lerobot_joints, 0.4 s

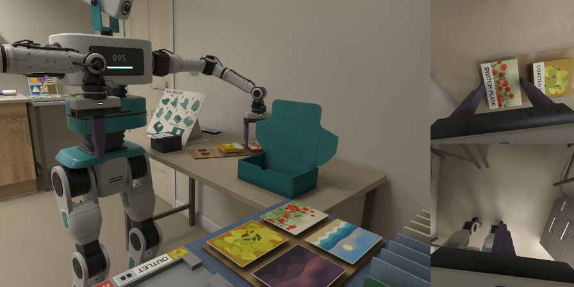R joints 91 50 -92 135 90 -89 85, 310 -170 154, 0 0 -100, 0 -100 0, 0. L joints 80 96 -105 81 96 -65 -47, 291 648 32, 0 0 -100, -50 -87 0, 99. Torso joints 393. Base. Camera 1130 -545 415, -66 70 -26, 72 69 2
{"right_j1.pos": 91.3, "right_j2.pos": 50.1, "right_j3.pos": -92.5, "right_j4.pos": 135.2, "right_j5.pos": 89.5, "right_j6.pos": -88.5, "right_j7.pos": 85.0, "right_grip.pos": 0, "left_j1.pos": 79.8, "left_j2.pos": 96.4, "left_j3.pos": -105.2, "left_j4.pos": 81.1, "left_j5.pos": 95.5, "left_j6.pos": -65.0, "left_j7.pos": -46.5, "left_grip.pos": 77, "t1.pos": 393.0, "forward.pos": 0.0, "left.pos": 0.0, "turn_left.pos": 0.0}

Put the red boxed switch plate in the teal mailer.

{"right_j1.pos": 91.3, "right_j2.pos": 50.1, "right_j3.pos": -92.5, "right_j4.pos": 135.3, "right_j5.pos": 89.5, "right_j6.pos": -88.5, "right_j7.pos": 85.0, "right_grip.pos": 0, "left_j1.pos": 80.3, "left_j2.pos": 97.1, "left_j3.pos": -103.9, "left_j4.pos": 81.9, "left_j5.pos": 94.9, "left_j6.pos": -66.7, "left_j7.pos": -46.2, "left_grip.pos": 71, "t1.pos": 393.0, "forward.pos": 0.0, "left.pos": 0.0, "turn_left.pos": 0.0}
